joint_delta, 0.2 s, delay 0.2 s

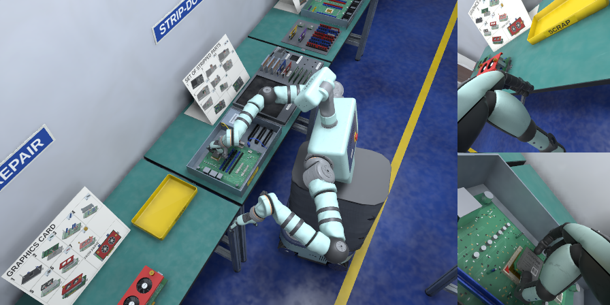R joints 106 11 -78 68 85 -103 125, 586 124 30, 0 0 -100, 98 -18 0, 19, tips 14 18 91, 14 60 91, 5 38 53. L joints -44 68 72 138 100 -96 78, 319 489 113, 0 0 -100, -87 -50 0, 81, tips 13 10 103, 18 -89 104, 3 -90 105. Torso joints 143. Base. Camera 81 1096 1511, 24 -54 -80, -94 -33 -6

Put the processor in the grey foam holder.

R507505507506511489501485t500507498i501493498m500500500 B500500500
